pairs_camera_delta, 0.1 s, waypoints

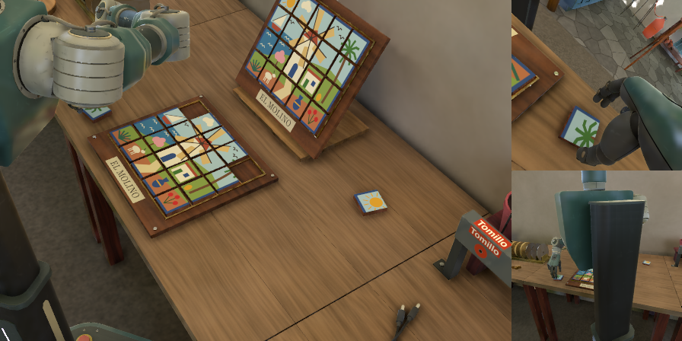R -414 -179 1560, -2 71 71, -75 46 -49, 72, tips 15 3 124, 23 90 125, 6 90 125, -10 40 66, -21 40 59. Base. Camera 1848, 1 -71 -71

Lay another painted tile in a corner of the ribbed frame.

position x=+1 y=+4 z=+5 rotation rx=+0.4 ry=+0.4 rz=+0.2 grip=-1 thumb thumb_x=+0 thumb_y=+0 thumb_z=+0 index index_x=+0 index_y=+0 index_z=+0 middle middle_x=+0 middle_y=+0 middle_z=+0 ring ring_x=+0 ring_y=+0 ring_z=+0 little little_x=+0 little_y=-1 little_z=+1 | base forward=+0 left=+0 turn_left=+0.0
